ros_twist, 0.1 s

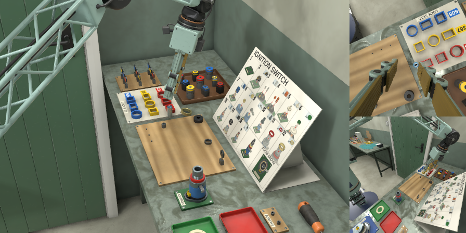R 720 684 122, -29 0 -96, 50 85 -15, 52. Base. Camera 348 -676 938, 23 80 -55, 96 -28 -2

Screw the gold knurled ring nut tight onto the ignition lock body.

twist: {linear: {x: 0.004, y: 0.058, z: -0.101}, angular: {x: 0.04, y: 0.08, z: 0.11}}
gripper: {position: 0.052}
cmd_vel: {linear: {x: 0.000, y: 0.000}, angular: {z: 0.00}}
